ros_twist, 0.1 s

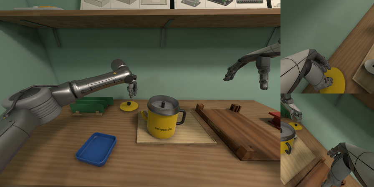R 409 -537 292, 0 0 -100, 100 0 0, 104, tips 9 -10 133, 25 112 135, 7 113 135, -11 113 131. L 744 -117 125, 1 0 -100, -82 58 -1, 24, tips 15 -31 134, 26 -70 135, 6 -72 135, -11 -43 71. Base. Head -14 24. Camera 144 -25 409, 89 -22 -41, -24 -97 0

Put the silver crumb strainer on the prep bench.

right_twist: {linear: {x: 0.000, y: 0.000, z: 0.000}, angular: {x: 0.00, y: 0.00, z: 0.00}}
right_gripper: {position: 0.104}
right_thumb: {thumb_x: 0.000, thumb_y: 0.000, thumb_z: 0.000}
right_index: {index_x: 0.000, index_y: 0.000, index_z: 0.000}
right_middle: {middle_x: 0.000, middle_y: 0.000, middle_z: 0.000}
right_ring: {ring_x: 0.000, ring_y: 0.000, ring_z: 0.000}
left_twist: {linear: {x: -0.176, y: -0.086, z: 0.116}, angular: {x: 0.00, y: -0.06, z: -0.38}}
left_gripper: {position: 0.027}
left_thumb: {thumb_x: 0.003, thumb_y: 0.041, thumb_z: 0.010}
left_index: {index_x: -0.001, index_y: -0.022, index_z: 0.007}
left_middle: {middle_x: 0.000, middle_y: -0.017, middle_z: 0.007}
left_ring: {ring_x: 0.000, ring_y: 0.010, ring_z: 0.008}
cmd_vel: {linear: {x: 0.000, y: 0.000}, angular: {z: 0.00}}
head: {pan: 0.00, tilt: 0.00}
